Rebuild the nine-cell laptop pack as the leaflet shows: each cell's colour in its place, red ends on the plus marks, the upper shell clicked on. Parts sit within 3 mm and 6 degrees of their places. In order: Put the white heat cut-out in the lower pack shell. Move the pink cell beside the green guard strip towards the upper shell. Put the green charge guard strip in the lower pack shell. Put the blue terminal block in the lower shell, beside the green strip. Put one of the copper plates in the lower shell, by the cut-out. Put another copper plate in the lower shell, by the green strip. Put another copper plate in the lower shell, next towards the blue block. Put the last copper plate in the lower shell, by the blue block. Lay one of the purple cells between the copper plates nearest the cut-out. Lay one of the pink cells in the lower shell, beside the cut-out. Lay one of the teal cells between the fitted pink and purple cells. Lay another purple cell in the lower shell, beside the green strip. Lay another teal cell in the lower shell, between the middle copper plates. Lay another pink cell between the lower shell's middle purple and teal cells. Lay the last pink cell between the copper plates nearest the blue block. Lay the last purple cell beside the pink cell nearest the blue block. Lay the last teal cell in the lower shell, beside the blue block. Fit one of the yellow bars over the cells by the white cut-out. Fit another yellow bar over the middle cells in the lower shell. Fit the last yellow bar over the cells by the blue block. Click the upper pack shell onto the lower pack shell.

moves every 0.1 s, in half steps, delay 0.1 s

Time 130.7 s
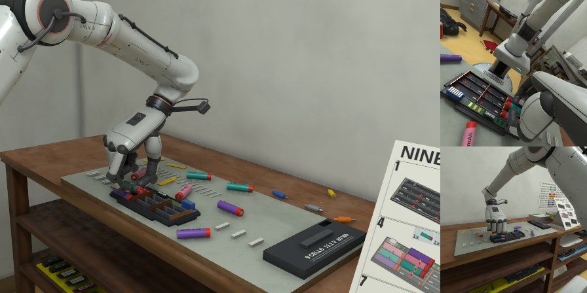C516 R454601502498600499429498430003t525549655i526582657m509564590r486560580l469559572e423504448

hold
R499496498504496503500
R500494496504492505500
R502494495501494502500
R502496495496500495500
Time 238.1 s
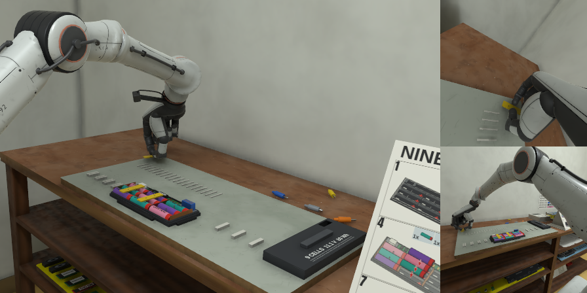C516 R457602575500600501457500590000t525550654i526582657m509561595r486558585l470557577e426516459

R502458481m500501498r500501497l500501498
R508466461500496500500
R516470432501494502500m500501499r499502498
R521476410499492503500
R522486398498492501500
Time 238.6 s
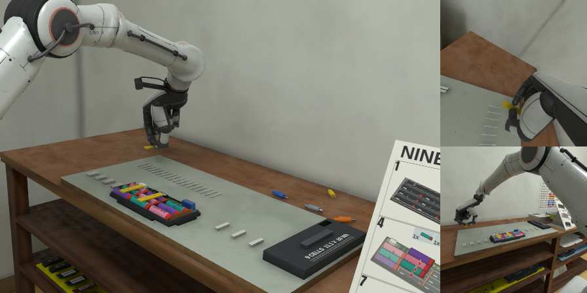C516 R459593564500600501454499589001t525550654i526582656m509563592r486559582l469559574e425510453

R521494396498492501500
R523498396498490501500
R524498395496490502500
R523498396496490502500
R522498394496490502500
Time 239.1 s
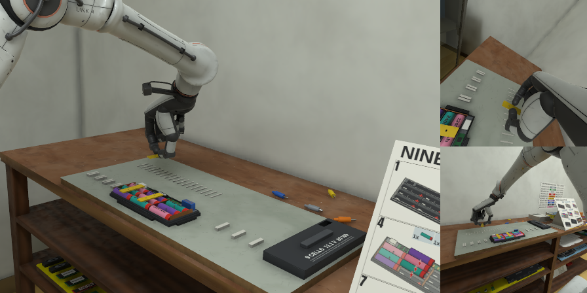C516 R465591537500600502447499585001t525550654i526582656m509563592r485560581l469559574e424498437

R522498394496490502500
R521500396496490502500
R523500396496490502500
R524500393496492502500
R523498396496492502500
